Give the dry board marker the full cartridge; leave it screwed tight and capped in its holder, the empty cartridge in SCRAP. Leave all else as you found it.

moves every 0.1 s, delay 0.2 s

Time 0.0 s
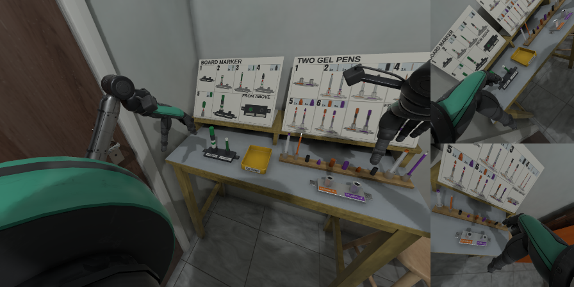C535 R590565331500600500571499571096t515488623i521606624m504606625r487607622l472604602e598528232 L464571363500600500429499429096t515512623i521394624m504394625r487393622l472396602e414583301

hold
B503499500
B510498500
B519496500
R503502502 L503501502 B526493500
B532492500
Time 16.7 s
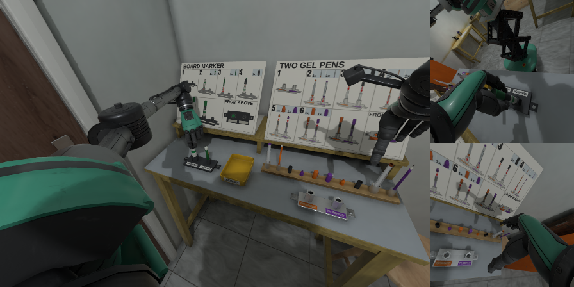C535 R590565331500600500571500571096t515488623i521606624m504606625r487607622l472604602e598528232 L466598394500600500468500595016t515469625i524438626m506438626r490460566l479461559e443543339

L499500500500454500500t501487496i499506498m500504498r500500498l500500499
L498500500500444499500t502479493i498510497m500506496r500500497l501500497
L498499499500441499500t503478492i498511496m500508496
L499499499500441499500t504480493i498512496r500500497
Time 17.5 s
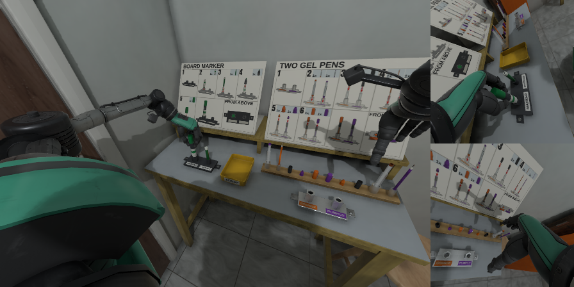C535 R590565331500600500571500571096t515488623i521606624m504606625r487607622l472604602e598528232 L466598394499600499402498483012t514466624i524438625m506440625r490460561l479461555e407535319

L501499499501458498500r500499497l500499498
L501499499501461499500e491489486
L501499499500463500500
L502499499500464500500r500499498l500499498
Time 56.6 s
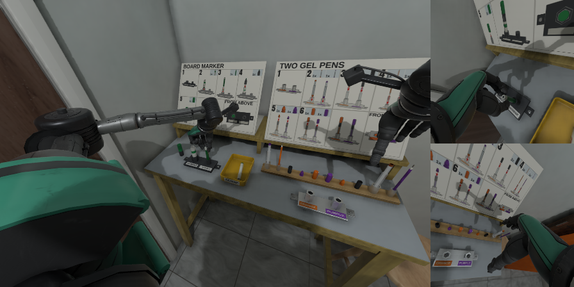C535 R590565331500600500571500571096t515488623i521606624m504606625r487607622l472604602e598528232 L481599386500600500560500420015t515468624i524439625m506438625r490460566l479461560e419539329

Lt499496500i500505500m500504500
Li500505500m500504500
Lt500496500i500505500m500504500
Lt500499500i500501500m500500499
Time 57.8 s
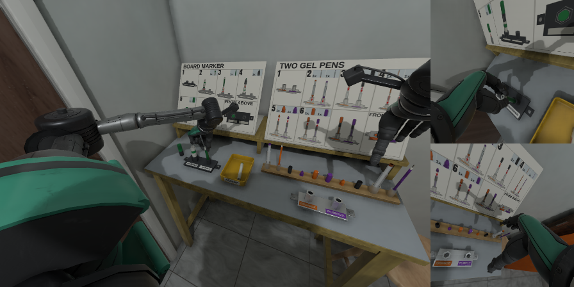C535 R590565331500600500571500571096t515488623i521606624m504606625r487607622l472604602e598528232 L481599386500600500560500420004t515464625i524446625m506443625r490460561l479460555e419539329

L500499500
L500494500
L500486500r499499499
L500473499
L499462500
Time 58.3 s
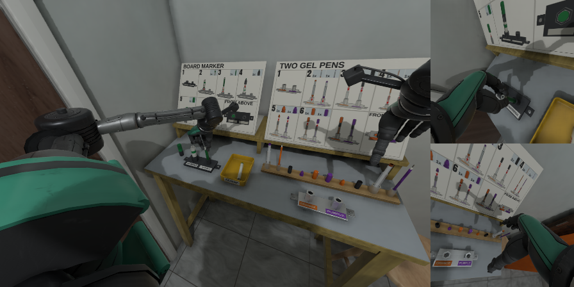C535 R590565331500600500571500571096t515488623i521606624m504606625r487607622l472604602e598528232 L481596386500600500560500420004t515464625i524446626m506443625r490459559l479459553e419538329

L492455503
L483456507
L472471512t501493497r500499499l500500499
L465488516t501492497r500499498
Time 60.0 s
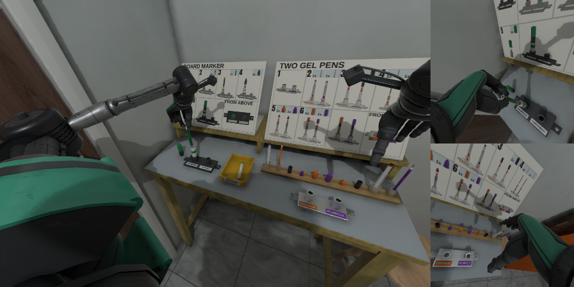C535 R590565331500600500571500571096t515488623i521606624m504606625r487607622l472604602e598528232 L465577394500600500560500420004t515464624i524447626m506443625r490457558l479458552e411536322

L501504499t500492498i499504499m500505498
L500504499
L500504500
L500504500r500500499
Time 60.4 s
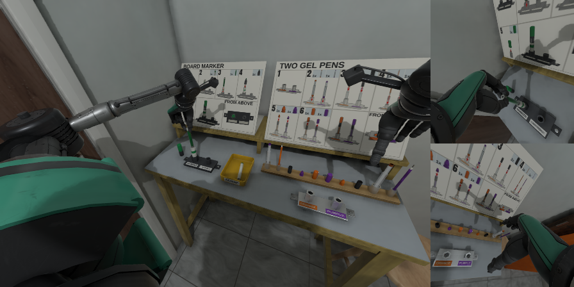C535 R590565331500600500571500571096t515488623i521606624m504606625r487607622l472604602e598528232 L466579394499600502560502420003t515464624i524447626m506443625r490457558l479458552e411536322

L500505500
L500505500t501492497
L500505500l500500499
L500503499
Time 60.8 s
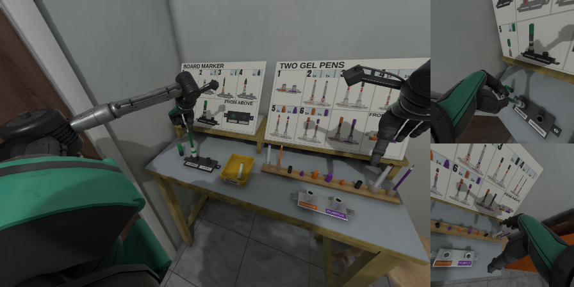C535 R590565331500600500571500571096t515488623i521606624m504606625r487607622l472604602e598528232 L466581394499600502560502420003t515463624i524447626m506443625r490457557l479458552e411536323

Lt501491497i499504498r500500499
L500500500
L500500500m500506498
hold
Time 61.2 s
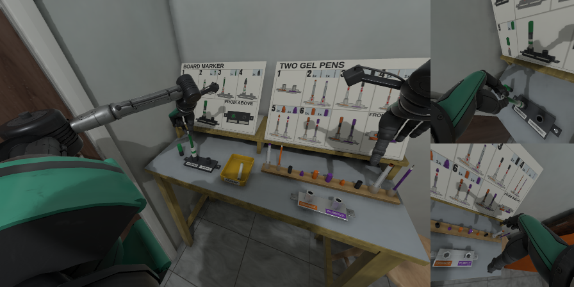C535 R590565331500600500571500571096t515488623i521606624m504606625r487607622l472604602e598528232 L466582394499600502560502420003t515463624i524448625m506443625r490457556l478458551e411536322

L500505500
L500516500
L500525500
L500529500
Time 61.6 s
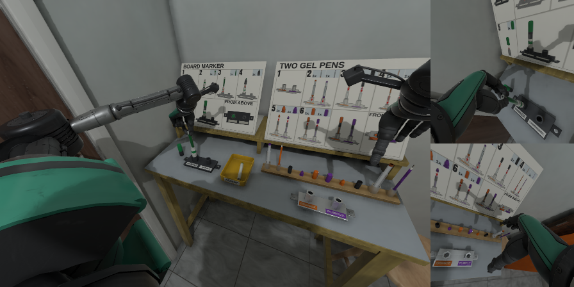C535 R590565331500600500571500571096t515488623i521606624m504606625r487607622l472604602e598528232 L466584394499600502560502420003t515463624i524448625m506444626r490457556l478458551e411537323

L499526499
L499519499
L500512499
hold
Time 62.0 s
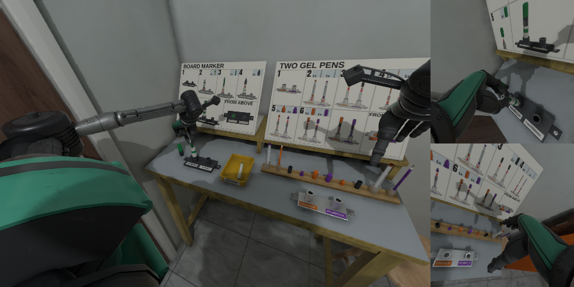C535 R590565331500600500571500571096t515488623i521606624m504606625r487607622l472604602e598528232 L466595394499600502560502420003t515463624i524448625m506444626r490457556l478458551e411537323

L500500500
hold
hold
Lt500495499i499502500m500503499
Lt500501500i500501500m500501500
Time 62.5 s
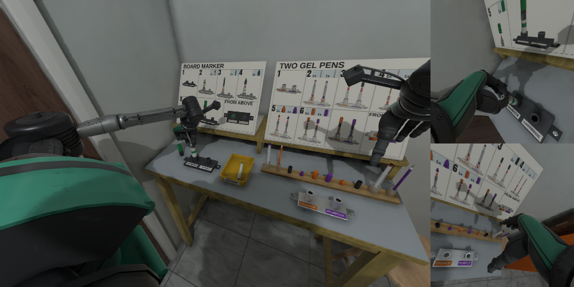C535 R590565331500600500571500571096t515488623i521606624m504606625r487607622l472604602e598528232 L466597394499600502560502420003t515463624i524448625m506444626r490457556l478458551e412537323

Li500499500m500499500
Lt500501500i500498500m500498500
Lt500501500i500497500m500497500
Lt500503500i500497500m500497500
Lt500509500i501486500m500491500r500501502l500500502
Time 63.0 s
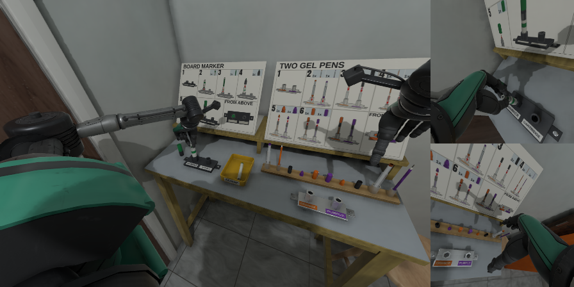C535 R590565331500600500571500571096t515488623i521606624m504606625r487607622l472604602e598528232 L466597394499600502560502420007t515465624i524445626m506442626r490457556l478458551e412537323

Lt500511500i500485500m500489500r500502506l500501503
Lt500508500r500501505l501502506
Li499495500r500501503
Lr500500502l500500503
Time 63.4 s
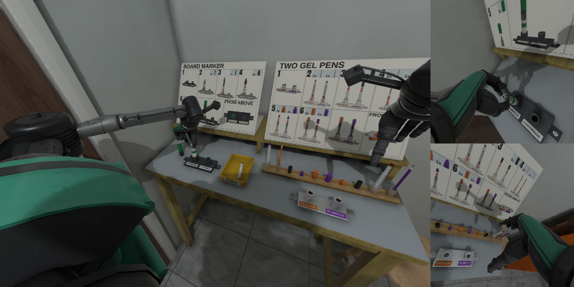C535 R590565331500600500571500571096t515488623i521606624m504606625r487607622l472604602e598528232 L466597394499600502560502420029t515475624i525431626m506431626r490459561l478460554e412537323

Lr500500502l500500502
Lr500500502l500500502
Lr500500502l500501502
L500494500r500500502
L500482500500501500500
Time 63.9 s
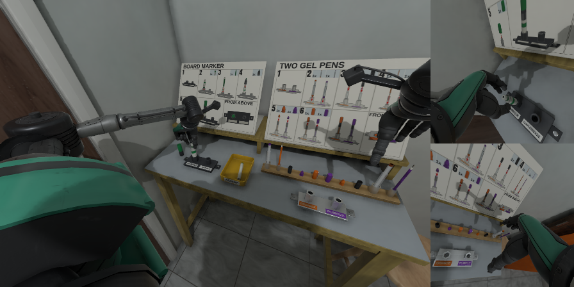C535 R590565331500600500571500571096t515488623i521606624m504606625r487607622l472604602e598528232 L466597394499600502560502420031t515476624i524430626m506430626r490459564l479460558e412537323

L493477505500506500500r500501501
L480481515500513500500r500501501
L469489524500520500500e480500482
L463497528500525500500
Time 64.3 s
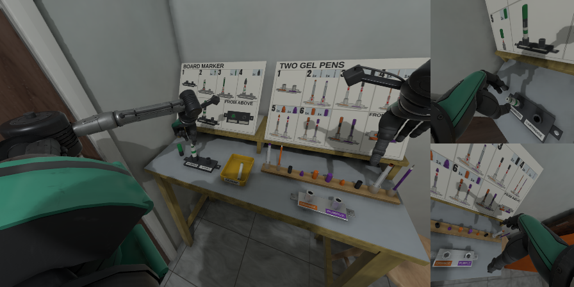C535 R590565331500600500571500571096t515488623i521606624m504606625r487607622l472604602e598528232 L464591395499600502554502416031t515476624i524430626m506430626r490460565l478461559e408536320

L466509525500528499500
L474521519500529500500
L484525512500527500500
L493524505500523500500
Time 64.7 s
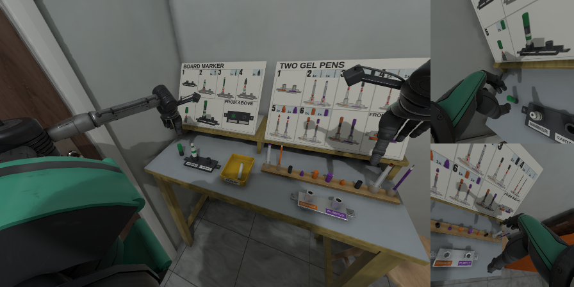C535 R590565331500600500571500571096t515488623i521606624m504606625r487607622l472604602e598528232 L450592406500600501521501402031t515476624i524430626m506430626r490460566l478461559e402536313

L498517501500516500500
hold
L500501500
hold
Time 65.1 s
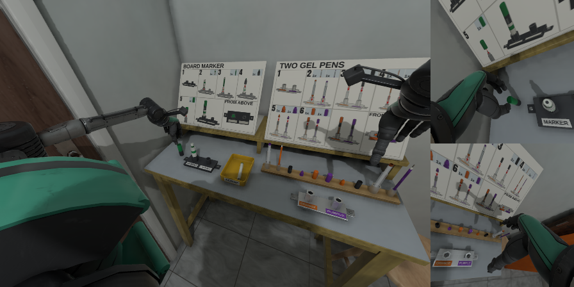C535 R590565331500600500571500571096t515488623i521606624m504606625r487607622l472604602e598528232 L447600408500600500492500400031t515476624i524430626m506430626r490460566l478461559e401536312

hold
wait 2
L500504498
L500509497
L499516498
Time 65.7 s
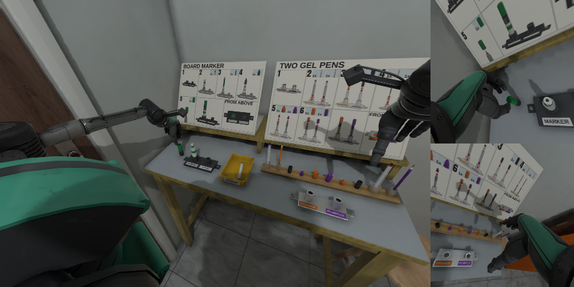C535 R590565331500600500571500571096t515488623i521606624m504606625r487607622l472604602e598528232 L447601408500600500492500400031t515476624i524430626m506430626r490460566l478461559e401536312

L500522499
L500526499
L500526499
L500523500
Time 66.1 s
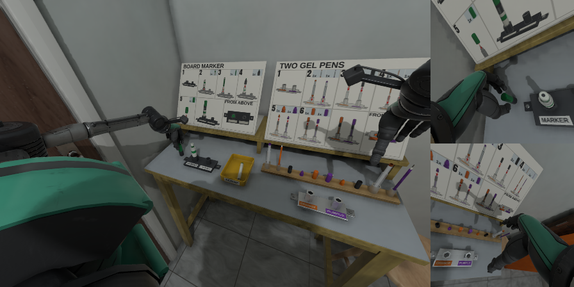C535 R590565331500600500571500571096t515488623i521606624m504606625r487607622l472604602e598528232 L447610407500600500491500400031t515476624i524430626m506430626r490460566l478461559e402536313

L500518500
L499510500
hold
hold
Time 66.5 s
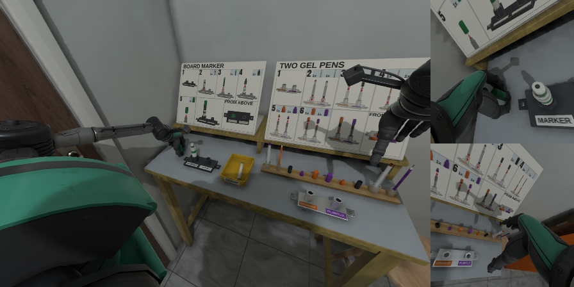C535 R590565331500600500571500571096t515488623i521606624m504606625r487607622l472604602e598528232 L447618407500600500492500400031t515476624i524430626m506430626r490460566l478461559e404537315

Lt500497500i500504500m500504500
Lt500495500i500506500m500506500
Lt500495500i500506500m500506500
Lt500495500i500506500m500506500
Lt500496500i500506500m500506500
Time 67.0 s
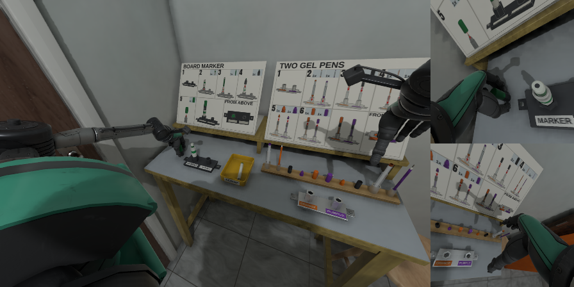C535 R590565331500600500571500571096t515488623i521606624m504606625r487607622l472604602e598528232 L447618407500600500492500400021t515472624i524436626m506436626r490460566l478461559e404537315

Lt500496500i500506500m500506500
Lt500498500i500507499m500507499
Lt500497499i499503499m500502499
Lt501490497i499504498m500504497r500499498l501500499
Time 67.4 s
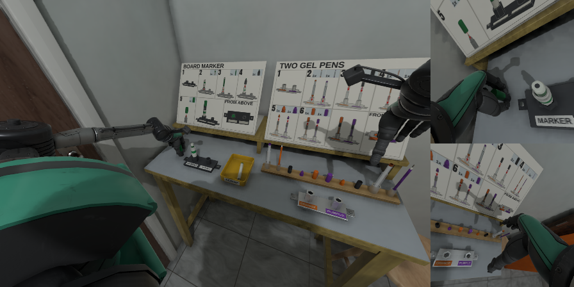C535 R590565331500600500571500571096t515488623i521606624m504606625r487607622l472604602e598528232 L447617407500600500492500400015t515470625i524441626m507441626r490460566l478461559e404537315

Lt502483495i498505498m499505497r500500497l501499497
L500498500t502482495i499507498m499507497
L500487499t501483495i498508497r500500497
L500473499500499500500m500508497r500500497l500500498
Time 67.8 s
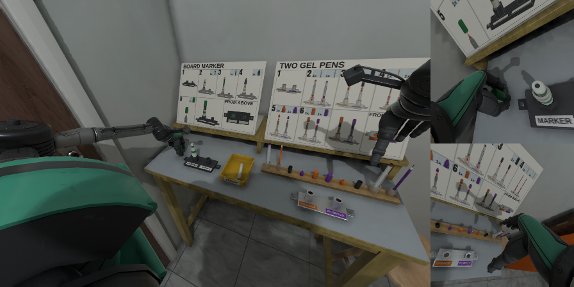C535 R590565331500600500571500571096t515488623i521606624m504606625r487607622l472604602e598528232 L447617407500600500492500400013t516468624i524440626m506441625r490460563l479460557e404537315

L500464500500490500500t501485495l500500498e494501493
L501460500500479500500r500500497l500500498
L502460499500469500500l500499498
L504462497500463500500r500499497l500499498
